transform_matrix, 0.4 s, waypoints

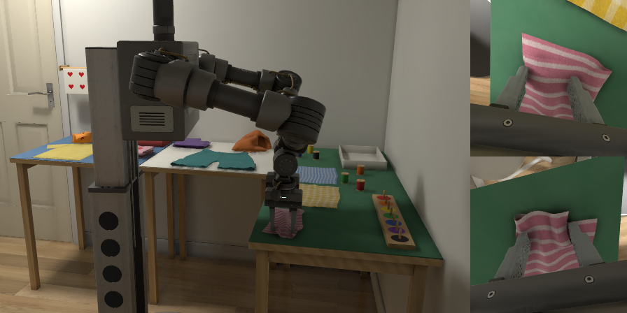R 418 -86 782, 0 0 -100, -99 15 0, 52. L 426 89 780, 0 0 -100, 99 -14 0, 52. Base. Camera 315 -1356 1332, -3 97 -25, 100 4 1
right matrix: -0.147 -0.989 0.000 0.418 -0.989 0.147 -0.001 -0.086 0.001 0.000 -1.000 0.782; gripper: 0.052
left matrix: 0.142 0.990 -0.002 0.426 0.990 -0.142 -0.001 0.089 -0.001 -0.002 -1.000 0.780; gripper: 0.052
base: 0.000 0.000 0.000

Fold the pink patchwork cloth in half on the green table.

right matrix: -0.147 -0.989 0.001 0.418 -0.989 0.147 -0.001 -0.086 0.000 -0.001 -1.000 0.775
left matrix: 0.142 0.990 0.000 0.427 0.990 -0.142 -0.001 0.089 -0.001 0.000 -1.000 0.775
